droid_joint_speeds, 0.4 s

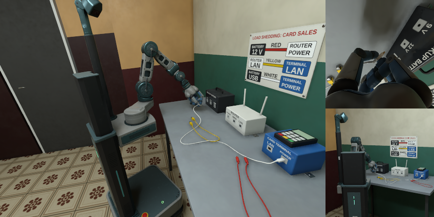R joints -34 50 9 135 18 6 32, 549 -116 70, 37 -43 -83, 46 -69 56, 1, tips 0 -17 157, -23 0 97, 0 3 150, 15 0 128. Torso joints 548. Base. Camera -264 -824 497, 51 77 -39, 81 -58 -10

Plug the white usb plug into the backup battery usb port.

[-0.31, -0.11, 0.60, -0.24, 0.83, -0.31, 0.74, 1.00, 0.000, 0.000, 0.000, 0.000, 0.000, 0.000, 0.000, 0.000, 0.000, 0.000, 0.000, 0.000, 0.000, 0.000, 0.000, 0.000]
